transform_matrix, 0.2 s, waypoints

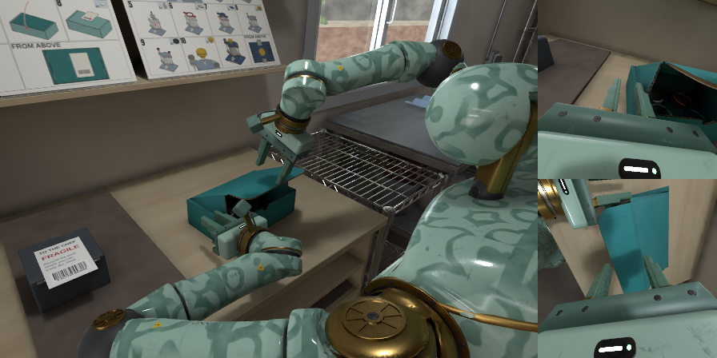R 526 19 190, 34 3 -94, 93 11 35, 55. L 572 144 83, 99 6 -12, 6 -100 -1, 24. Base. Camera 37 471 521, 65 -59 -47, -66 -75 5
right matrix: -0.108 0.932 0.345 0.526 0.994 0.106 0.025 0.019 -0.013 0.346 -0.938 0.190; gripper: 0.055
left matrix: 0.125 0.060 0.990 0.572 0.003 -0.998 0.061 0.144 0.992 -0.005 -0.125 0.083; gripper: 0.024
base: 0.000 0.000 0.000

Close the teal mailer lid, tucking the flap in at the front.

right matrix: -0.118 0.965 0.235 0.535 0.993 0.118 0.016 0.031 -0.012 0.235 -0.972 0.183; gripper: 0.095
left matrix: 0.138 0.059 0.989 0.574 -0.005 -0.998 0.060 0.144 0.990 -0.014 -0.138 0.075
base: 0.000 0.000 0.001
